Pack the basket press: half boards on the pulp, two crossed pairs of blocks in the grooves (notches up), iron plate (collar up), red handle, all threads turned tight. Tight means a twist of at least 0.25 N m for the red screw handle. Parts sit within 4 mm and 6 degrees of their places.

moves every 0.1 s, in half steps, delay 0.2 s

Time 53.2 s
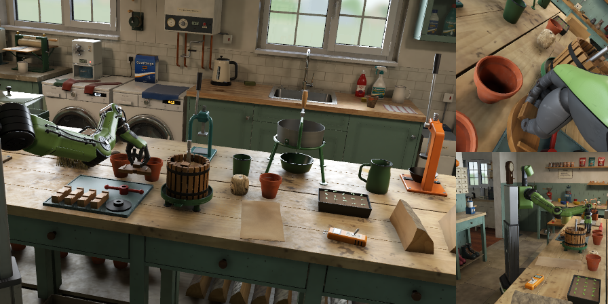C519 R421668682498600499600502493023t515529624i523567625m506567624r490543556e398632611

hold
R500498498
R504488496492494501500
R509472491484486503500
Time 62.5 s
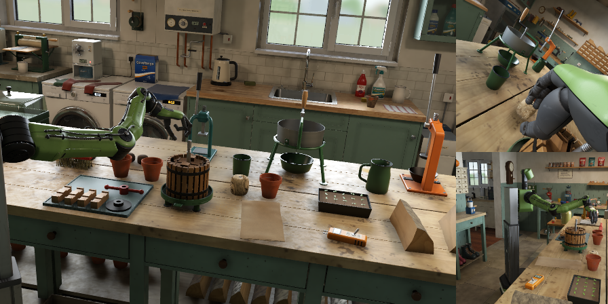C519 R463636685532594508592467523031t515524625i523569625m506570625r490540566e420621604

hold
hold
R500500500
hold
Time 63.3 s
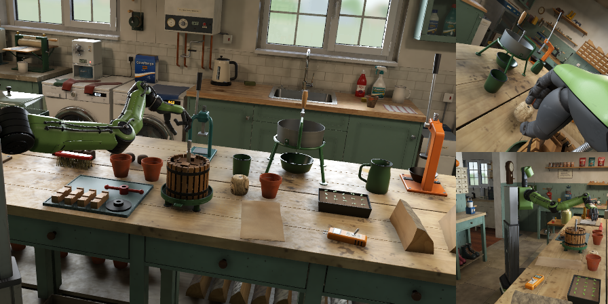C519 R463631685532594508592467523031t515524625i523569625m506570625r490540566e419616604

R504500498 B500500452
B500500440
R506498498 B500500438
B500500443
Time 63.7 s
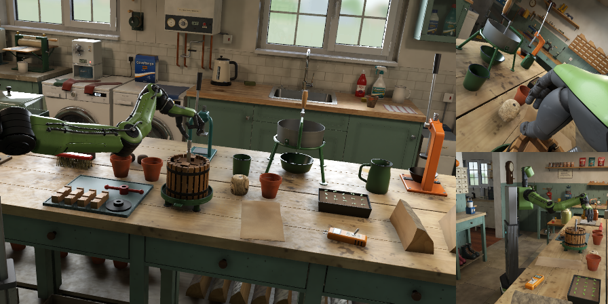C519 R480631672533594504593467514031t515524625i523569625m506570625r490540566e427616598

B500500455
B500500473
R494500502
R494502504500500498500
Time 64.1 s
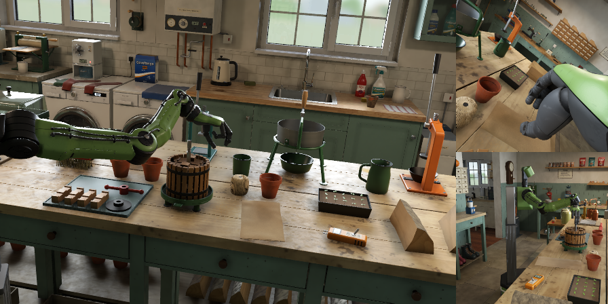C519 R504630648533594500594467500031t515524625i523569625m506570625r490540566e441615582

R494500502
hold
hold
hold
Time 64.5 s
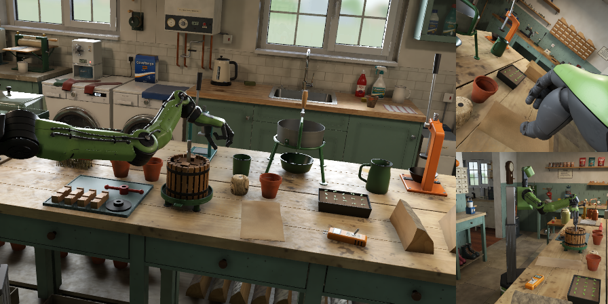C519 R504631648534594499594466499031t515524625i523569625m506570625r490540566e442616580

hold
R485502519500488494500
R473504540499476486500
R454508561500462478500
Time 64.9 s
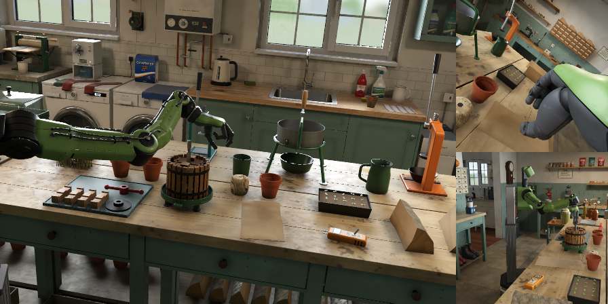C519 R504631648534594500594466500031t515524625i523569625m506570625r490540566e442616580

R443508572500452472500
R435512571500446472500
R433514565498446474500
R426516559498444474500
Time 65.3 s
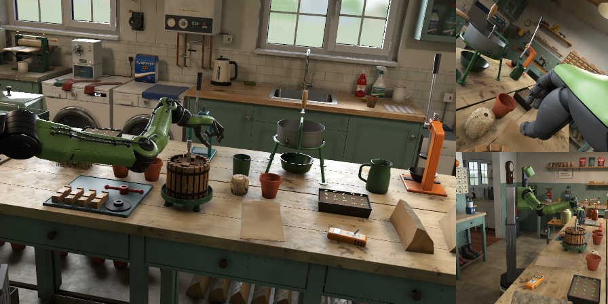C519 R495632661548587511583451526031t515524625i523569625m506570625r490540566e442620578

R420518554496442474500
R415524548494440476500
R415528540492440478500
R412534532490440479500
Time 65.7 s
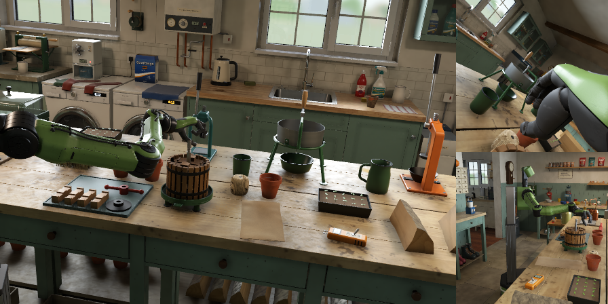C519 R479635673555578530556439556031t515524625i523569625m506570625r490540566e445622571

R411538522489440481500
R409544515487440483500
R406548507485438485500
R404552497483438485500
